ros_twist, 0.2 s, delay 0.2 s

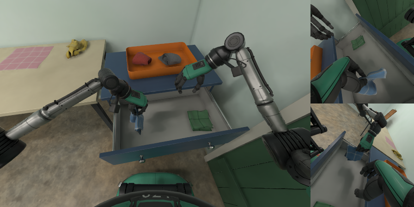R 490 -141 879, -1 1 -100, 0 100 1, 46, tips 15 17 125, 21 77 126, 4 77 125, -13 78 122, -28 79 109. L 426 82 790, -4 18 -98, -18 97 18, 0, tips 15 -37 123, 17 -52 124, 6 -45 63, -10 -43 56, -22 -42 51. Base. Head 0 45. Camera 148 0 1253, 58 0 -81, 0 -100 0

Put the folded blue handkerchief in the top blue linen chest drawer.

right_twist: {linear: {x: 0.000, y: 0.000, z: 0.000}, angular: {x: 0.00, y: 0.00, z: 0.00}}
right_gripper: {position: 0.046}
right_thumb: {thumb_x: 0.000, thumb_y: 0.000, thumb_z: 0.000}
right_index: {index_x: 0.000, index_y: 0.000, index_z: 0.000}
right_middle: {middle_x: 0.000, middle_y: 0.000, middle_z: 0.000}
right_ring: {ring_x: 0.000, ring_y: 0.000, ring_z: 0.000}
right_little: {little_x: 0.000, little_y: 0.000, little_z: 0.000}
left_twist: {linear: {x: -0.014, y: 0.056, z: -0.032}, angular: {x: 0.06, y: 0.02, z: 0.00}}
left_gripper: {position: 0.000}
left_thumb: {thumb_x: 0.000, thumb_y: 0.000, thumb_z: 0.000}
left_index: {index_x: 0.000, index_y: 0.000, index_z: 0.000}
left_middle: {middle_x: 0.000, middle_y: 0.000, middle_z: 0.000}
left_ring: {ring_x: 0.000, ring_y: 0.000, ring_z: 0.000}
left_little: {little_x: 0.000, little_y: 0.000, little_z: 0.000}
cmd_vel: {linear: {x: 0.000, y: 0.000}, angular: {z: 0.00}}
head: {pan: 0.00, tilt: 0.00}
